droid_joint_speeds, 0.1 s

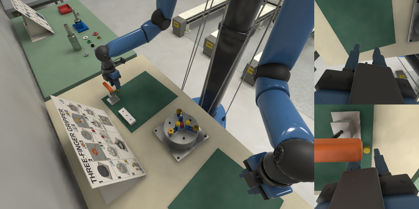R joints 17 12 72 0 -84 -25, 483 -334 53, 0 0 -100, 14 -99 0, 36. L joints 27 19 93 0 -111 -56, 489 426 223, 0 0 -100, -48 -88 0, 35. Torso joints 834. Base. Camera 730 321 763, -37 -44 -82, -72 69 -5

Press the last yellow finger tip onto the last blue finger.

[0.00, 0.11, -0.46, 0.00, 0.36, 0.00, 0.62, 0.00, 0.00, 0.00, 0.00, 0.00, 0.00, 0.63, 0.000, 0.000, 0.000, 0.00]
